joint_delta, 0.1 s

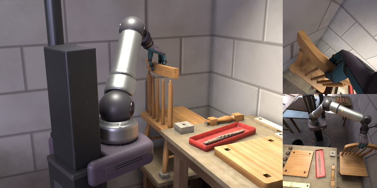R joints -38 48 11 47 -42 66 67, 624 417 265, 2 3 -100, 98 -19 1, 19, tips 15 28 124, 21 63 126, 4 62 125, -13 60 122, -28 60 109. Torso joints 631. Base. Camera -525 -822 595, 62 74 -27, 76 -65 -1

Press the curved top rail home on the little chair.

R495501495503495500509485t498515496i500494498m500497499r500498499l500499500
